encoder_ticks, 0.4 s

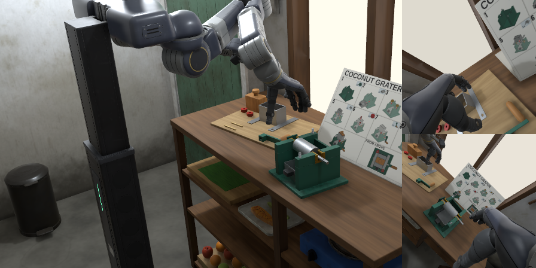R joints -12 106 92 134 -74 -103 -132, 304 -332 309, 0 1 -100, 98 21 0, 96, tips 15 -12 123, 21 106 124, 4 106 125, -13 107 122, -28 104 102. L joints 26 70 -93 80 37 -69 70, 589 87 159, -3 -1 -100, -99 -11 3, 72, tips 15 -3 125, 24 -90 125, 7 -90 126, -10 -40 66, -21 -39 59. Torso joints 699. Base. Camera -471 -1397 870, 39 82 -42, 87 -47 -10
1908,3257,3090,3572,1208,874,546,96,15,-12,123,21,106,124,4,106,125,-13,107,122,-28,104,102,2339,2840,995,2956,2474,1262,2843,72,15,-3,125,24,-90,125,7,-90,126,-10,-40,66,-21,-39,59,699,0,0,2048

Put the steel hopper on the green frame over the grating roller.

1907,3257,3089,3571,1208,874,547,96,15,-12,123,21,106,124,4,106,125,-13,107,122,-28,104,102,2442,2836,989,2897,2492,1357,2748,72,15,-4,125,24,-90,125,7,-90,126,-10,-40,66,-21,-39,59,699,0,0,2048
